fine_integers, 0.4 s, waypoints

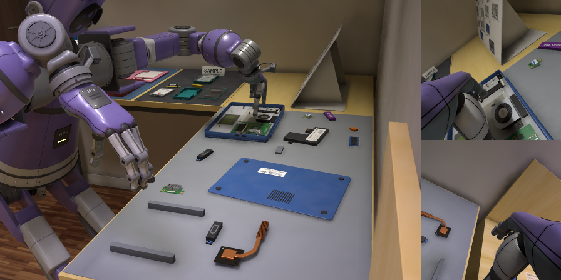R 514 -215 220, 0 0 -100, 100 0 0, 96, tips 15 -12 123, 21 106 124, 4 106 125, -13 107 122. L 339 551 61, 0 0 -100, 26 -97 0, 70, tips 15 12 123, 16 -103 125, 6 -44 77, -10 -41 66. Base. Camera 983 -604 514, -55 74 -39, 82 58 -5
51370,-21541,21956,22212,22214,5,9600,1493,-1201,12307,2112,10563,12425,394,10632,12533,-1255,10667,12163,33941,55149,6141,31105,4098,-24,7039,1519,1199,12284,1588,-10292,12470,608,-4388,7661,-983,-4050,6596,0,0,0

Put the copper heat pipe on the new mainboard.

51376,-21536,21954,22208,22216,8,9600,1492,-1200,12307,2112,10562,12425,393,10631,12533,-1256,10666,12164,34881,53211,6338,31261,2667,-27,5496,1521,-137,12441,1551,-9298,12544,607,-4389,7440,-981,-4050,6606,3,0,-1
